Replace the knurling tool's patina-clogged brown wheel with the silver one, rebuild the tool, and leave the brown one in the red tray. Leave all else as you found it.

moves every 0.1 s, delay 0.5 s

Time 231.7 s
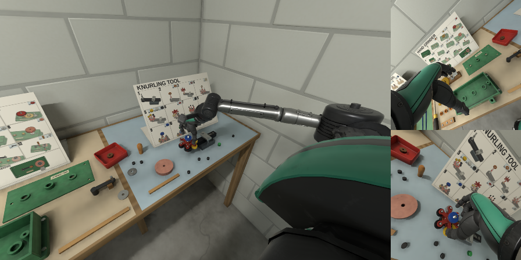C537 R496603374500600500433500574043t516507624i515586626m506544574r490540566l479539560e589545320 L387565267500600499561500421096t515512623i521394624m504394625r487393622l472396602e391561176 E462534

R500500500500483500500t500504500i500495500
R500500500500486500500t500504500i500495500
R500500500500491500500t500504500i500495500
Rt500504500i500494500
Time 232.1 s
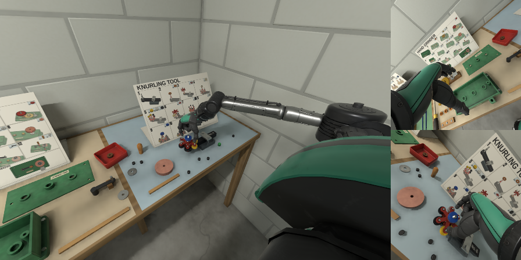C537 R496603374500600500417500556035t515513624i515582626m506544574r490540566l479539560e590545319 L387565267500600499561499421096t515512623i521394624m504394625r487393622l472396602e392561176 E462534

Rt500504500i500494500
Rt500504500i500494500
Rt500504500i500494500
Rt500505500i500494500
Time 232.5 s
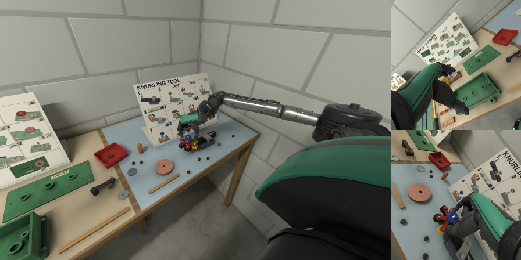C537 R496603374500600500406500534027t515517624i515575626m506544574r490540566l479539560e588546320 L387565267500600499561499421096t515512623i521394624m504394625r487393622l472396602e392561176 E462534

Rt500505500i500494500
Rt500502500i500499500
Rt501515496i503484494m500500499r500500499l500501499
Rt503530489i506469486m500500497r500500497l500500497
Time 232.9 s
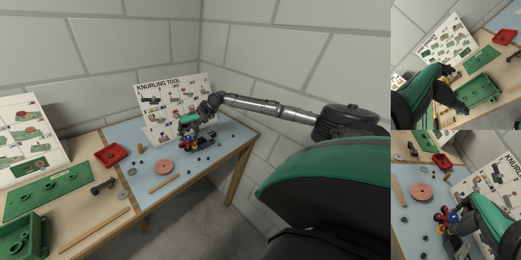C537 R496603374500600500405500532020t515521625i515568626m507544574r490540566l479539560e588546320 L387565267500600499561499421096t515512623i521394624m504394625r487393622l472396602e391561176 E462534

Rt504541482i508460478l501500497
Rm500500497r500500497l501500497
Rt504540482m500500497r500500497l501501497
Rm500500497r500500497
Ri508460478m500500497r500500497l500500498
Rm500500497r500500497l500500498
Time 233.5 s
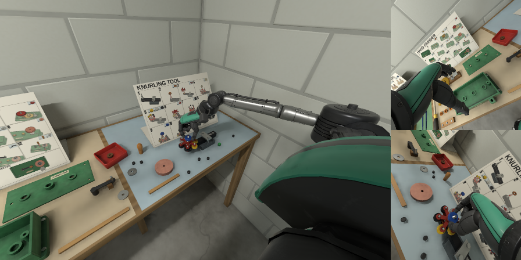C537 R496603374500600500405500532013t516526624i515563625m507544572r490540564l479539558e588546320 L387565267500600499561499421096t515512623i521394624m504394625r487393622l472396602e392561176 E462534

hold
Rm500500497r500501498l500501498
hold
R501499499
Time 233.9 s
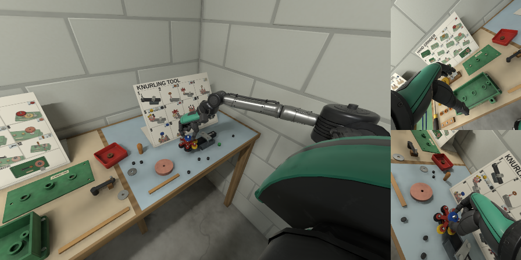C537 R496603374500600500405500532012t516526624i515563625m507544568r490540561l479540555e588546320 L387565267500600499561499421096t515512623i521394624m504394625r487393622l472396602e391561176 E462534

Rm500501498r499501499l500501499
hold
hold
R501499499500507500500r500501499
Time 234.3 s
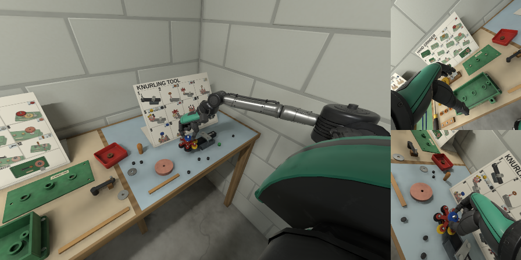C537 R496603374500600500405500532012t516527624i516564625m507544564r490541558l479541552e588546320 L387565267500600499561499421096t515512623i521394624m504394625r487393622l472396602e391561176 E462534

R501499500500514500500
R501499500500518500500
R501499500500519500500
R501499500500519500500
R501499500500518499500
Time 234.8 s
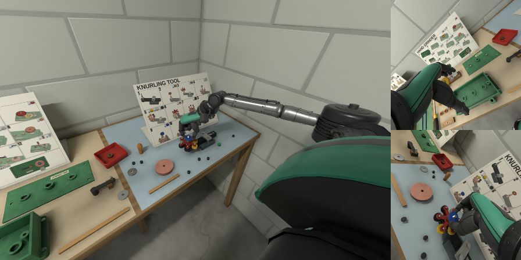C537 R496603374500600500406500533013t515527624i516564625m507545563r490542557l478542551e588546320 L387565267500600499561499421096t515512623i521394624m504394625r487393622l472396602e392561176 E462534

R501499500500518499500
R501499500500519499500
R501499500500519500500t508539482r500501500e497499502
R501499500500518500500
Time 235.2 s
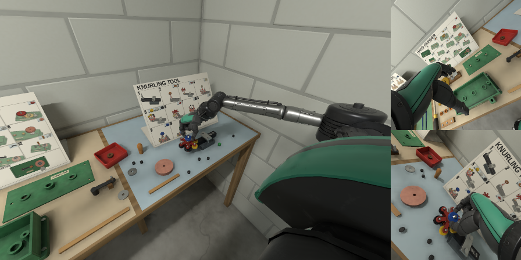C537 R496603374499600500419499558012t513527624i516564625m507545563r490542556l478542551e590545319 L387565267500600499561499421096t515512623i521394624m504394625r487393622l472396602e392561176 E462534

R501499500500518500500
R500499499500519500500
R500499499500519499500
R500499499500518499500
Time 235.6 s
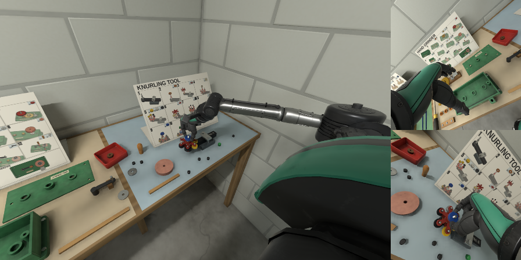C537 R497603374500600500437500577012t513527624i516564625m507545563r490542556l478542551e589545320 L387565267500600499561499421096t515512623i521394624m504394625r487393622l472396602e392561176 E462534

R500499499500518500500
R500499499500518500500
R501499500500514500500
R501499500500509499500t510539482i507460478
